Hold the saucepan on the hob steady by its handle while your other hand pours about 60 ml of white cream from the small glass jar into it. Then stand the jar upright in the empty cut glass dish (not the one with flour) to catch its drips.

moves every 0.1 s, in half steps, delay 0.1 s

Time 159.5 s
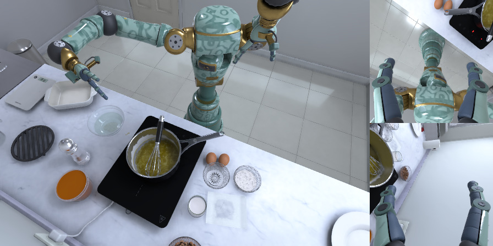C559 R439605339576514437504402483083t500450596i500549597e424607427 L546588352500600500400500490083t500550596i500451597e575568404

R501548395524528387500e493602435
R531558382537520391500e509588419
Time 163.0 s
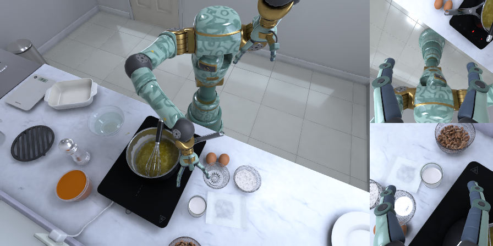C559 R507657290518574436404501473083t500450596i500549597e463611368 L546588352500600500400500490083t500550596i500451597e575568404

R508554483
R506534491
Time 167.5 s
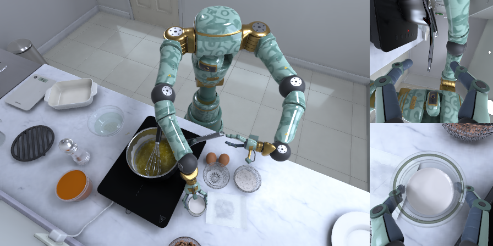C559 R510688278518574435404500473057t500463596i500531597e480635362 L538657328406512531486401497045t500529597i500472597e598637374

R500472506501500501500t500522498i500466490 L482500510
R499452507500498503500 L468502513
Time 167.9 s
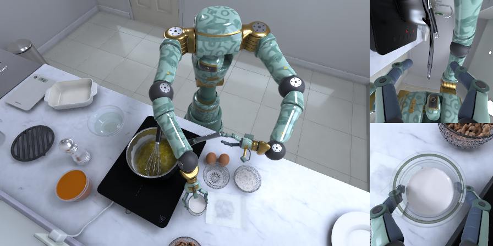C559 R510681277518575436404499472057t500463596i500531597e478632362 L533658330406512531486401497045t500528597i500472597e598637374

R493402513497490506500e479444505 L459504516t500495500i500505500
R485400521499484507500i500469492e469444512 L472502512t500495500i500505500
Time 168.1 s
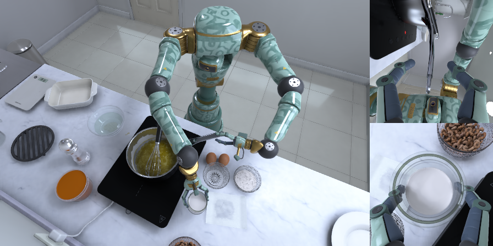C559 R510671278519575436405497469057t500463596i500531597e476626362 L528659331406512531486401497038t500524597i500476597e597637374

R474404530499478510500t500521499 L483502509t500494500i500505500
R464420540496474513500 L493500507t500494500i500505500
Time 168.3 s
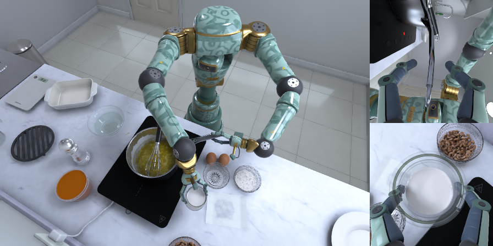C559 R508660280521575437408494462057t500463596i500531597e472619363 L526659332406512531486401497032t500521597i500478597e596637373

R455436546496470516500 L497498506t500494500i500505500
R451452550496468516500 Lt500494500i500506500
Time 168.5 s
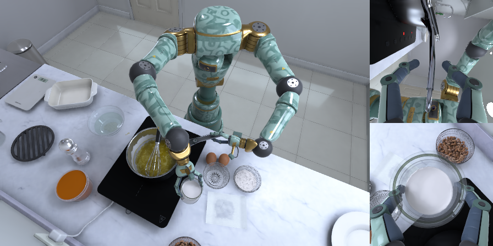C559 R503653285523575438413488453057t500463596i500531597e465614366 L525659332406512531486401497025t500518597i500481597e595637373

R450468552496470516500 Lt500494500i500505500
R448478553496470516500 Lt500494500i500506500
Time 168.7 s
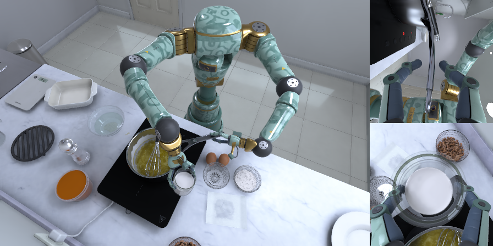C559 R498648290526576440420482443057t500463596i500531597e457612371 L525659332406512531486401497018t500514597i500484597e596637373

R448484553496468516500 Lt500494500i500506500
R447490554496468516500 Lt500494500i500506500
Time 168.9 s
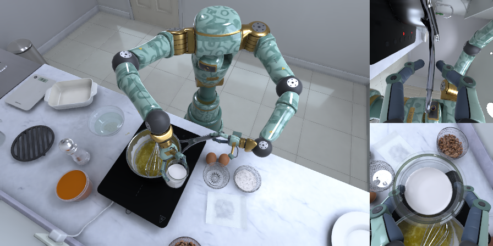C559 R492646296528577442428477434057t500463596i500531597e450611375 L525659332406512531486401497012t500510597i500488597e595637373

R447492554497470517500 Lt500494500i500506500
R447492554497470517500e458504540 Lt500499499i500506499
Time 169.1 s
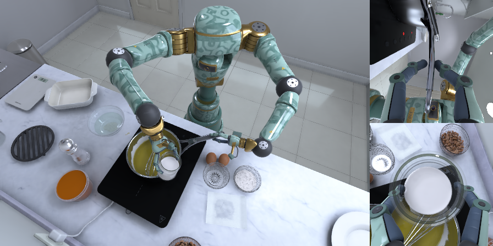C559 R486645301530578445438472427057t500463596i500531597e444612380 L525659332406512531486401497006t500508597i500491597e595637373

R448492553496470516500e461504543 Li500506500
R455494549496474513500 Lt500492497i500507497
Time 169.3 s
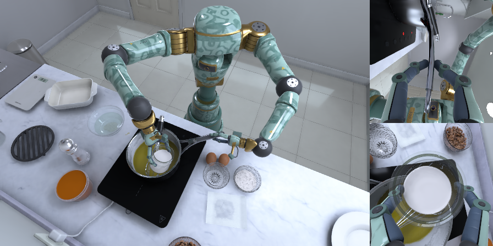C559 R480645307532579447449467421057t500463596i500531597e439613385 L525659332406512531486401497005t500508597i500493597e595637373

R464494540497478511500 Lt500484493i500516491
R476494527500484508500 Lt500479488i500523483
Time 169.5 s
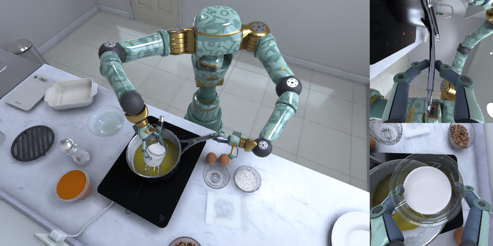C559 R476645312533580449458464417057t500463596i500531597e435614391 L525659332406512531486401497003t500507597i500494597e595638373

R486496517500490506500t500523498i500468491 Lt500480488i500524483
hold
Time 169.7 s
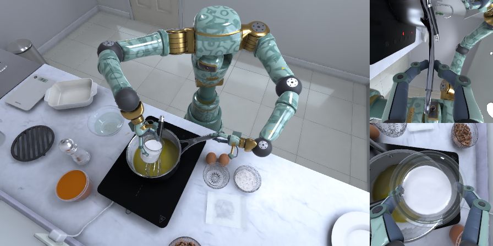C559 R473644315533581451464463414057t500463596i500531597e433615393 L525659332406512531486401497001t500506597i500494597e595638373

R500496506
hold
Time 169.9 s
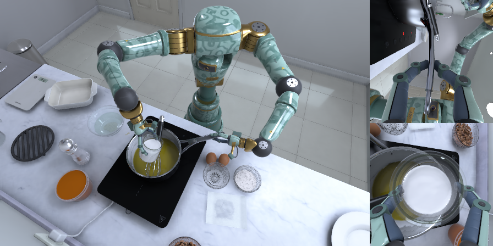C559 R473644315533581451465463414057t500463596i500531597e432615394 L525659332406512531486401497001t500506597i500494597e595638373

hold
hold
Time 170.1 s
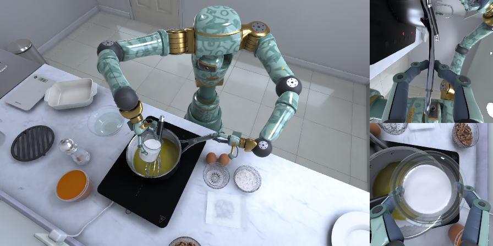C559 R472644315533581451465463414057t500463596i500531597e432615394 L525659332406512531486401497001t500506597i500494597e595638373

hold
R503498500
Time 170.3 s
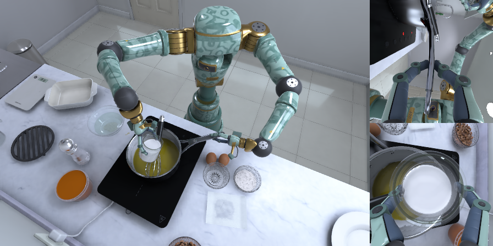C559 R472644315533581451465463414057t500463596i500531597e432615394 L525659332406512531486401497001t500506597i500494597e595638373

R504498499
hold
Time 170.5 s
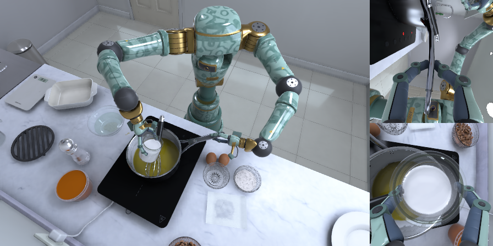C559 R473644315533581451465463414057t500463596i500531597e432615394 L525659332406512531486401497001t500506597i500494597e595638373

hold
hold
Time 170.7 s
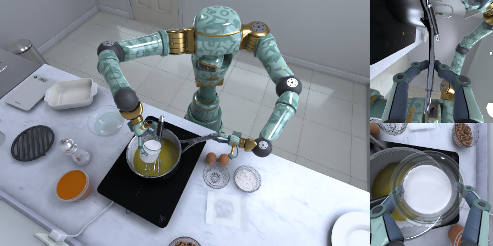C559 R473644314533581451465463414057t500463596i500531597e432615393 L525659332406512531486401497001t500506597i500494597e595638373

hold
hold
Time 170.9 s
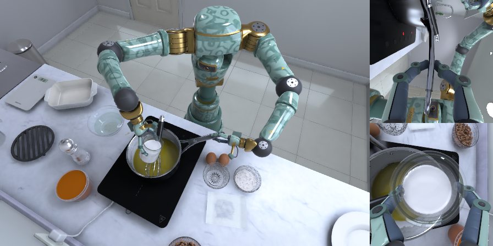C559 R473644314533581451465463414057t500463596i500531597e432615393 L525659332406512531486401497001t500506597i500494597e595638373

hold
hold
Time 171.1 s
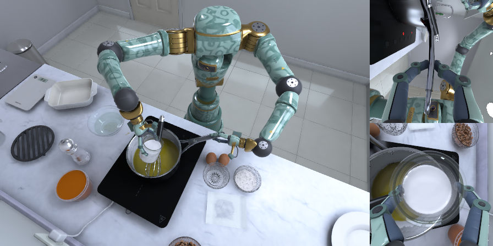C559 R473644314533581451465463414057t500463596i500531597e432615393 L525659332406512531486401497001t500506597i500494597e595638373

hold
hold
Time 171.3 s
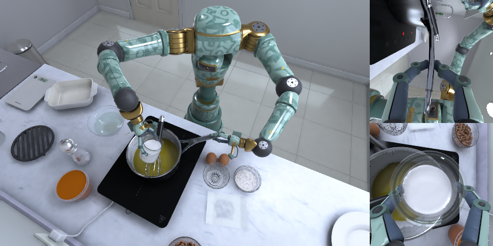C559 R473644314533581451465463414057t500463596i500531597e432615393 L525659332406512531486401497001t500506597i500494597e595638373

R503500503494494506500t500525497i500466490
R504504501487488510500t500526497i500465489
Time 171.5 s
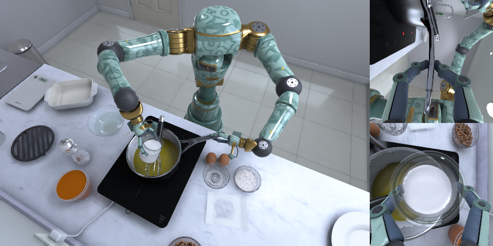C559 R473644314533581451465462414057t500463596i500531597e432615393 L525659332406512531486401497001t500506597i500494597e595638373

R504508499482484516500
R504510499479482521500
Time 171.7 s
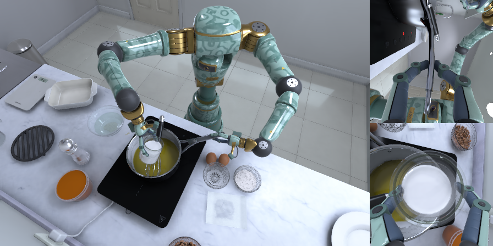C559 R473646314532579448472456415057t500463596i500531597e432616394 L525659332406512531486401497001t500506597i500494597e595638373

R506512500476484524500
R507512501476488524500
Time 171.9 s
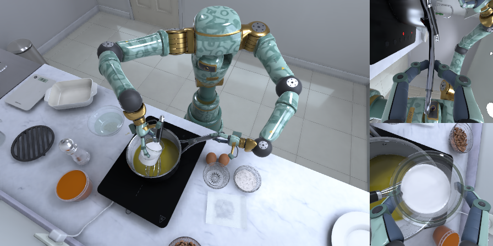C559 R473647313529578444482447417057t500463596i500531597e432616394 L525659332406512531486401497001t500506597i500494597e595638373

R507514504478492523500
R506514506478494520500
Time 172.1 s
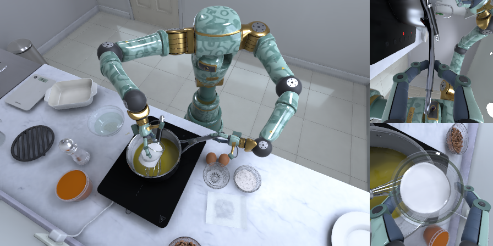C559 R474649313524575438491439422057t500463596i500531597e431617395 L525659332406512531486401497001t500506597i500494597e595638373

R504508504483498514500
R504502504489500509500
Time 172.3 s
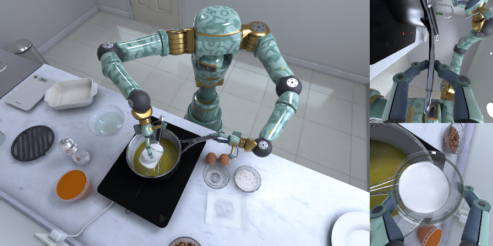C559 R474650313520572433496432427057t500463596i500531597e431618395 L525659332406512531486401497001t500506597i500494597e595638373

R504500504493500507500
R503500506493500507500
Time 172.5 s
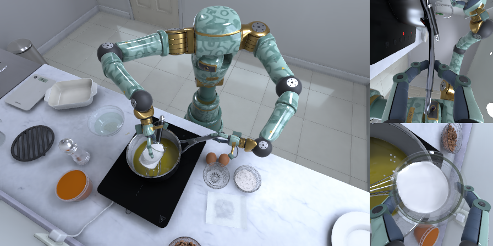C559 R474651313518570431498430429057t500463596i500531597e430618396 L525659332406512531486401497001t500506597i500494597e595638373

R503500506493500507500
R501500504493500507500
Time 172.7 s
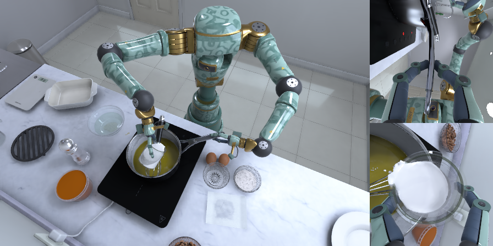C559 R474651314516568429500428431057t500463596i500531597e430619396 L525659332406512531486401497001t500506597i500494597e595638373

R503500503493500507500
R504498504492500506500
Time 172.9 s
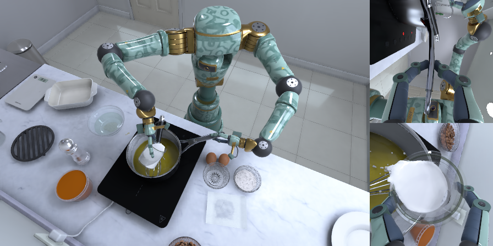C559 R474651313514567427502426432057t500463596i500531597e430619396 L525659332406512531486401497001t500506597i500494597e595638373

R503498506492500506500
R503500506493500507500
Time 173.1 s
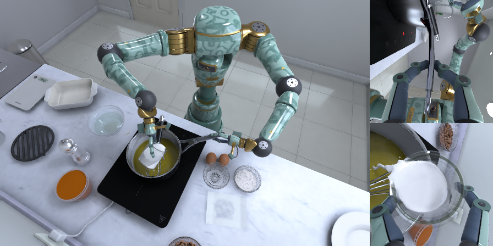C559 R474651314513565425504424435057t500463596i500531597e430619396 L525659332406512531486401497001t500506597i500494597e595638373

R503500506493500507500
R504500504492500506500
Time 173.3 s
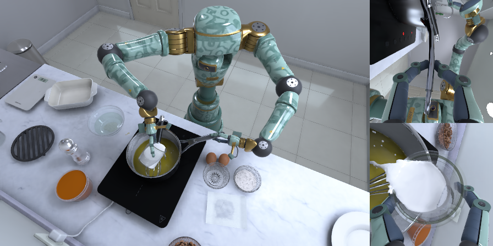C559 R474652314511564424506423437057t500463596i500531597e430619396 L525659332406512531486401497001t500506597i500494597e595638373

R504500504492500506500
R503500503493500507500
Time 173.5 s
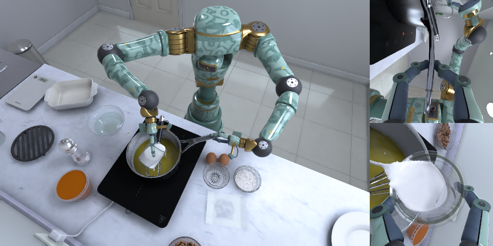C559 R475652314510561422508421439057t500463596i500531597e430620396 L525659332406512531486401497001t500506597i500494597e595638373

R501500504493500507500
R503500506493500507500
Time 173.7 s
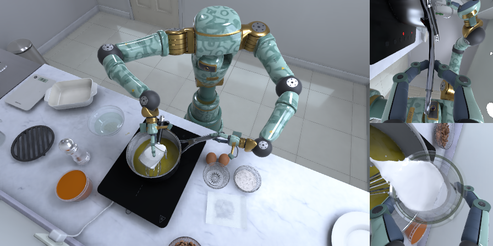C559 R475652314508560420510420441057t500463596i500531597e430620396 L525659332406512531486401497001t500506597i500494597e595638373

R503500506493500507500
R504500504492500506500
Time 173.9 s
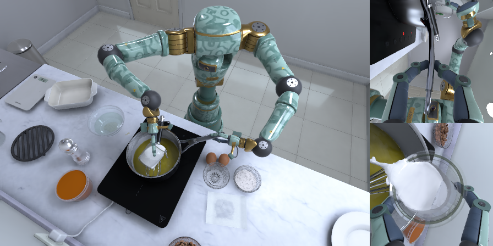C559 R475653314507558419512419443057t500463596i500531597e430621396 L525659332406512531486401497001t500506597i500494597e595638373

R504500504493500504500e504494496
R504500504496500504500
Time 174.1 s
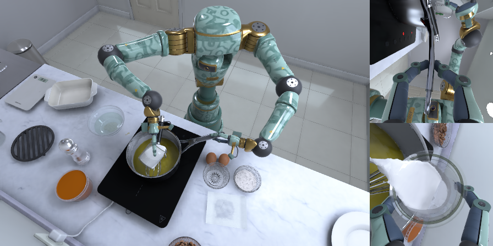C559 R475653314506556417513417445057t500463596i500531597e430621396 L525659332406512531486401497001t500506597i500494597e595638373

hold
R501498504499500501500
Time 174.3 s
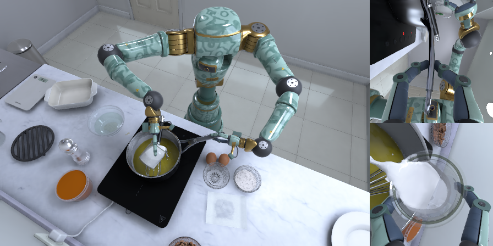C559 R475653314505555416515417446057t500463596i500531597e430620396 L525659332406512531486401497001t500506597i500494596e596638373

hold
hold
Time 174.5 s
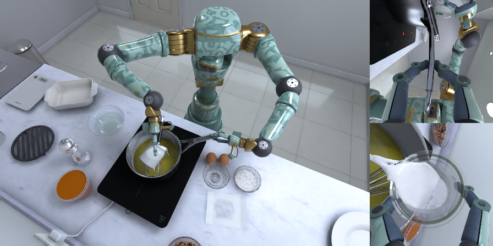C559 R475653314505554416515417447057t500463596i500531597e430620396 L525659332406512531486401497001t500506597i500494596e596638373

R500496503503500497500
R500494500510500493500
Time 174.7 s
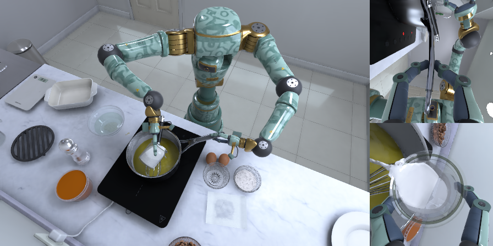C559 R475653315505555416515417446057t500463596i500531597e430620396 L525659332406512531486401497001t500506597i500494596e596638373

R499490499517500486500
R499486499522500480500
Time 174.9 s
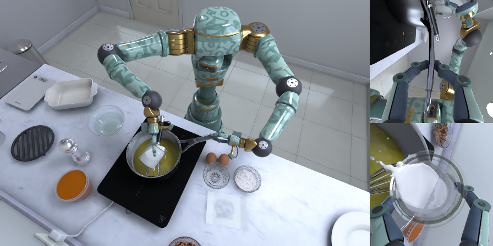C559 R475653314507559419511419442057t500463596i500531597e430620396 L525659332406512531486401497001t500506597i500494596e596638373

R497486497525500477500
R497486497527500476500
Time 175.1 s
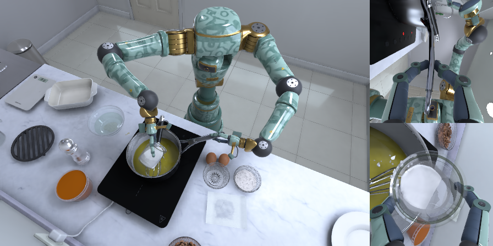C559 R474652314512565425505424435057t500463596i500531597e430619396 L525659332406512531486401497001t500506597i500494596e596638373

R499482499528500474500
R500478500529500476500
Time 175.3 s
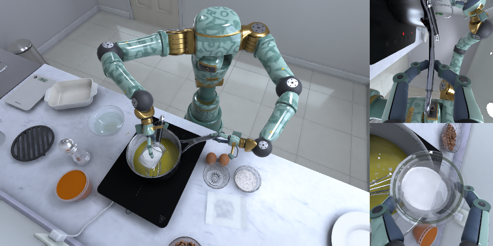C559 R474651313519571432497431428057t500463596i500531597e431618396 L525659332406512531486401497001t500506597i500494596e596638373

R500478500529500476500
R501478501528500474500
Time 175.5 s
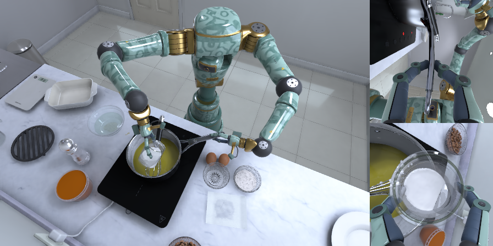C559 R474648313526576440491440421057t500463596i500531597e431617395 L525659332406512531486401497001t500506597i500494596e596638373

R501480501527500476500
R501484504524500478500
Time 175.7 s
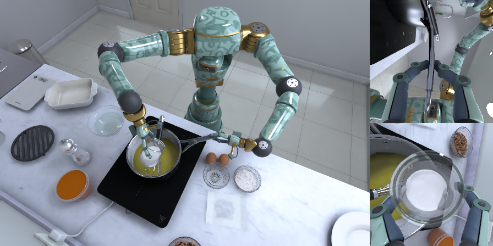C559 R474646313533579448486450415057t500463596i500531597e432616394 L525659332406512531486401497001t500506597i500494596e596638373

R503488503518500484500
R503490503511500489500
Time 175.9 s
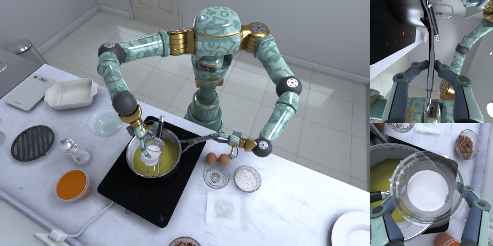C559 R474645313540580455482458411057t500463596i500531597e433616392 L525659332406512531486401497001t500506597i500494596e596638373

R501494504506500494500
hold
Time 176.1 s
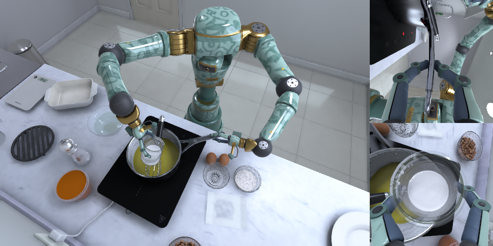C559 R474644313543580458481462409057t500463596i500531597e434616391 L525659332406512531486401497001t500506597i500494596e596638373

hold
hold
